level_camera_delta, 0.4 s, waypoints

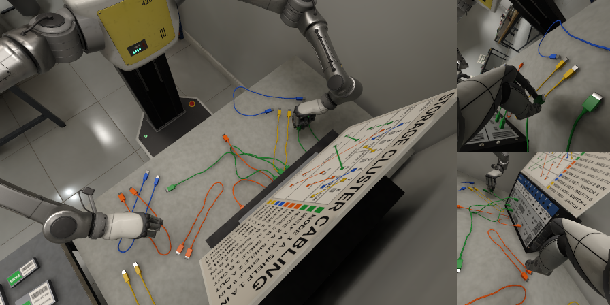R -236 748 75, 25 97 4, 97 -25 -5, 14, tips 15 29 134, 17 72 136, 7 47 80, -11 44 71. L 286 872 472, -4 95 -30, 99 0 -12, 3, tips 16 -38 134, 20 -66 136, 7 -48 68, -11 -47 60. Base. Camera 941, -1 93 38, 100 1 0

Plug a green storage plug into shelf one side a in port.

R500500500500500500500t500500500i500500500m500499499r500500500 L496502501501560500497t505474489i501528488m500500500r500500500 B500500500
